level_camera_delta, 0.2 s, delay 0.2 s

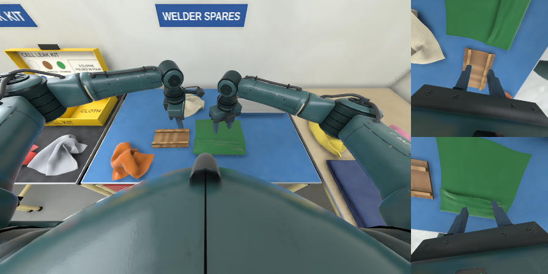R 72 452 373, -1 100 0, 92 1 39, 53. L -101 425 383, 0 100 3, 0 3 -100, 36. Base. Head 0 54. Camera 1350, 0 81 58, 100 0 0

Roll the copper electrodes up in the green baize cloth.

R526479510500470500491 L515492501499500500500
